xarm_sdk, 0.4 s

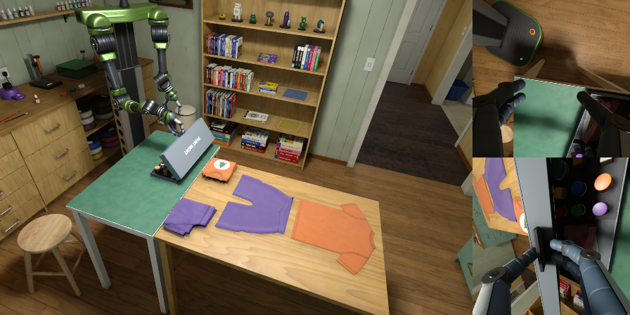R 700 -181 988, 60 19 -78, -74 -24 -63, 17, tips 0 -27 145, 12 7 147, -12 7 146. L 406 18 962, 0 0 -100, 92 39 0, 80, tips 0 49 145, 12 -48 147, -12 -48 147. Base. Camera 1859 -1161 1895, -48 66 -58, 78 62 6
right.set_servo_cartesian([700.4, -181.2, 987.8, -141.2, -0.1, -71.8])
right.set_gripper_position(113)
right.move_thumb(0.0, -26.9, 145.2)
right.move_index(11.5, 6.8, 147.0)
right.move_middle(-11.5, 7.1, 146.3)
left.set_servo_cartesian([406.1, 18.4, 962.2, 180.0, 0.0, 113.2])
left.set_gripper_position(539)
left.move_thumb(0.0, 49.4, 145.4)
left.move_index(11.5, -47.8, 146.7)
left.move_middle(-11.5, -47.6, 146.7)
base.move(0.0, 0.0, 0.0)

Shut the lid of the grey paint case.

right.set_servo_cartesian([675.0, -189.3, 966.7, -132.8, 0.0, -71.8])
right.set_gripper_position(0)
right.move_thumb(0.0, -18.1, 143.0)
right.move_index(11.5, -2.1, 143.1)
right.move_middle(-11.5, 1.1, 143.4)
left.set_servo_cartesian([406.0, 18.5, 962.2, 179.9, 0.0, 113.2])
left.set_gripper_position(543)
left.move_thumb(0.0, 49.6, 145.3)
left.move_index(11.5, -48.2, 146.7)
left.move_middle(-11.5, -47.9, 146.5)
